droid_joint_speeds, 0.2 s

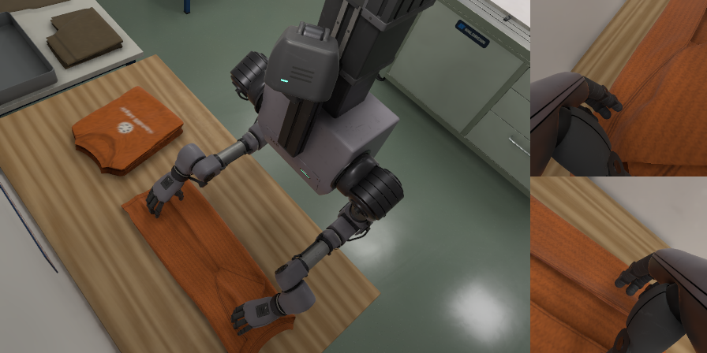R joints -32 0 122 0 -51 0, 297 -273 42, 2 0 -100, 100 0 2, 90, tips 15 -6 124, 25 99 125, 5 99 126, -15 99 122, -38 95 107. L joints -27 -4 123 18 -65 -37, 308 199 44, 2 -1 -100, -86 51 -2, 90, tips 15 6 124, 25 -99 126, 5 -100 125, -16 -100 121, -38 -95 107. Torso joints 554. Base. Camera 650 332 1362, -45 -31 -84, -75 65 16

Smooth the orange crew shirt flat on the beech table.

[0.00, 0.01, -0.08, 0.01, 0.08, 0.01, 0.06, 0.000, 0.000, 0.000, 0.000, 0.000, 0.000, 0.000, 0.000, 0.000, 0.000, 0.000, 0.000, 0.000, 0.000, 0.000, 0.03, -0.03, -0.11, 0.03, 0.04, -0.11, 0.07, 0.000, 0.000, 0.000, 0.000, 0.000, 0.000, 0.000, 0.000, 0.000, 0.000, 0.000, 0.000, 0.000, 0.000, 0.000, 0.000, 0.000, 0.000, 0.00]
